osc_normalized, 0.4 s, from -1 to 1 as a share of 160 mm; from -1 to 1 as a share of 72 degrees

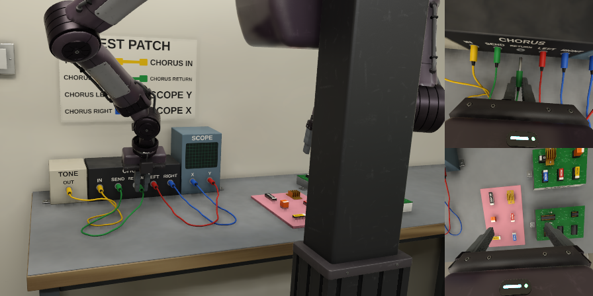R 371 -259 181, 24 0 -97, 0 -100 0, 110. L 522 231 60, 38 0 -93, -1 -100 0, 12. Base. Camera -706 473 440, 91 -36 -21, -36 -93 4

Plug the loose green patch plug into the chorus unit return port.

[0.000, 0.000, 0.000, 0.000, 0.000, 0.000, -1.00, 0.023, -0.003, -0.045, 0.000, 0.001, 0.003, 1.00, 0.000, 0.000, 0.000]
